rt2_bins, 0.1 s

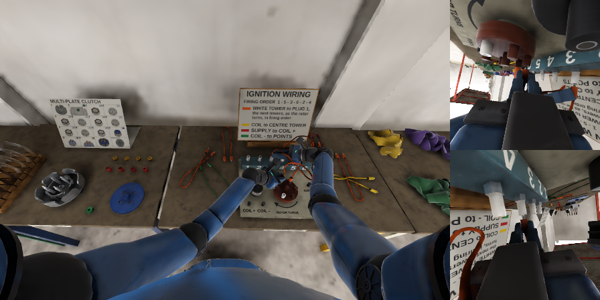R 646 -265 122, 36 82 -44, -92 40 0, 13. L 515 -274 104, 30 -75 -59, 93 37 0, 13. Base. Head 0 52. Camera 105 0 850, 62 0 -79, 0 -100 0

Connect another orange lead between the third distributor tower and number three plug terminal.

0 128 128 125 128 128 128 254 128 128 126 128 128 128 254 128 128 128 128 128
